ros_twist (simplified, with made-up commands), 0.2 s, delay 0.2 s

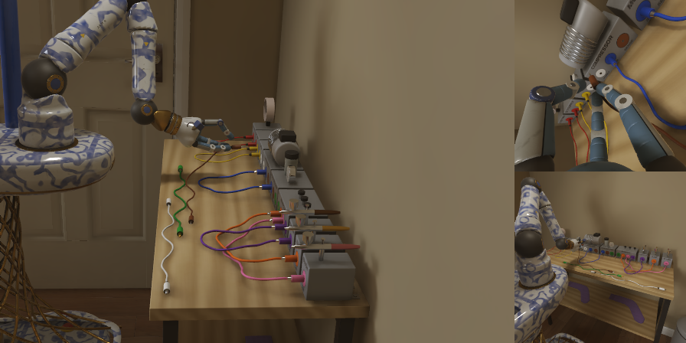R 549 93 102, 91 9 -41, -41 -2 -91, 15, tips 0 -32 146, 6 -2 150, -8 -2 150. Base. Camera 421 -1585 660, 13 93 -35, 99 -11 6

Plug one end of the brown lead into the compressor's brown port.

twist: {linear: {x: 0.082, y: -0.119, z: -0.130}, angular: {x: -0.03, y: 0.32, z: 0.00}}
gripper: {position: 0.000}
thumb: {thumb_x: 0.000, thumb_y: 0.000, thumb_z: 0.000}
index: {index_x: 0.000, index_y: 0.000, index_z: 0.000}
middle: {middle_x: 0.000, middle_y: 0.000, middle_z: 0.000}
cmd_vel: {linear: {x: 0.000, y: 0.000}, angular: {z: 0.00}}
